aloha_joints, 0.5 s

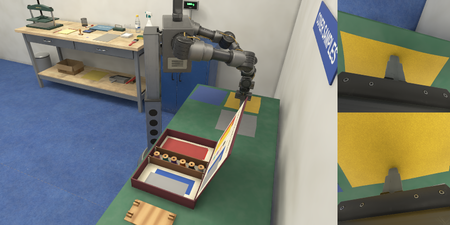R joints 79 -1 -125 67 -54 3 96, 531 -60 813, 0 0 -100, 92 -40 0, 0. L joints 77 -2 -126 45 -55 14 31, 608 113 813, 0 0 -100, 92 -40 0, 0. Torso joints 838. Base. Camera -42 -1530 1752, 2 83 -56, 100 -2 0
[1.338, -0.033, -2.195, 0.778, -0.956, 0.240, 0.548, 0.00, 1.381, -0.020, -2.184, 1.174, -0.936, 0.045, 1.681, 0.00, 0.838, 0.000, 0.000, 0.000]

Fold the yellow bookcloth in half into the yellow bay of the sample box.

[1.341, -0.044, -2.202, 0.749, -0.961, 0.261, 0.537, 0.40, 1.387, -0.018, -2.178, 1.170, -0.942, 0.052, 1.682, 0.40, 0.838, 0.000, 0.000, 0.000]
